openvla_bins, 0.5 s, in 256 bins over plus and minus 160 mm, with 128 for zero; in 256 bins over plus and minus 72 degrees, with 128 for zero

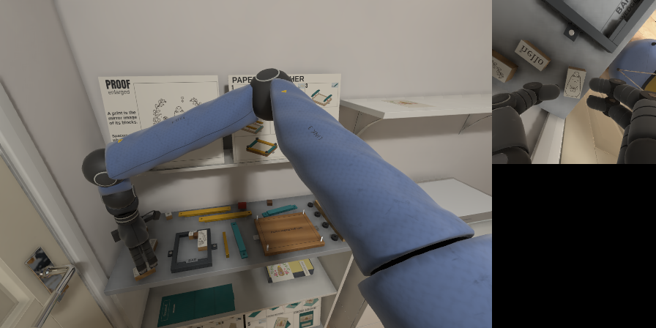R -337 311 646, 0 88 48, 66 36 -66, 41, tips 0 -33 158, 15 31 160, -15 31 160. Base. Head -16 28. Camera 641, 0 -88 -47

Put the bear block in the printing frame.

126 139 130 128 134 131 69 128 128 128 128 128 128 128 128 128 128 128 128 128 128
